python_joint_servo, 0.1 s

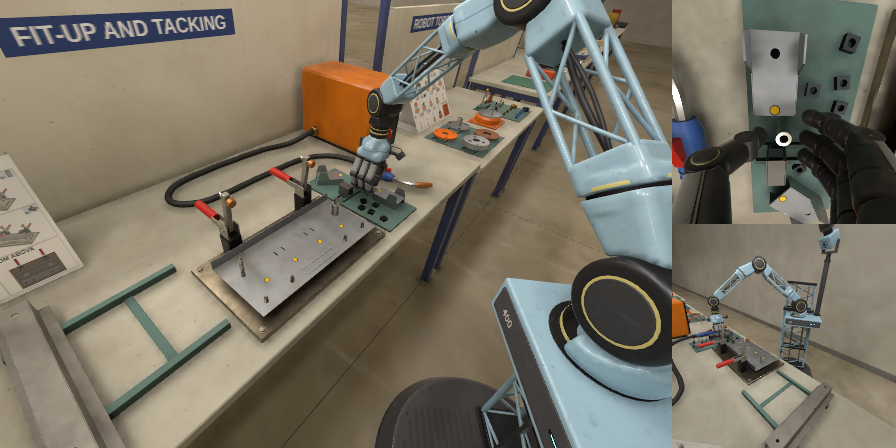R joints 72 48 14 88 -9 47 -111, 415 -649 852, 4 6 -100, 58 81 7, 42, tips 0 -34 176, 30 31 178, 0 31 178, -30 31 178. Torso joints 477. Base. Camera 472 284 1433, 4 -77 -64, -99 -10 5
arm.servo_j([1.250, 0.835, 0.236, 1.539, -0.154, 0.828, -1.935])
arm.gripper.move(0.042)
arm.move_thumb(0.000, -0.034, 0.176)
arm.move_index(0.030, 0.031, 0.178)
arm.move_middle(0.000, 0.031, 0.178)
arm.move_ring(-0.030, 0.031, 0.178)
torso.move(0.477)
base.move(0.000, 0.000, 0.000)

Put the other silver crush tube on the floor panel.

arm.servo_j([1.250, 0.839, 0.236, 1.541, -0.155, 0.820, -1.934])
arm.gripper.move(0.021)
arm.move_thumb(0.000, -0.022, 0.176)
arm.move_index(0.030, 0.019, 0.178)
arm.move_middle(0.000, 0.020, 0.178)
arm.move_ring(-0.030, 0.020, 0.178)
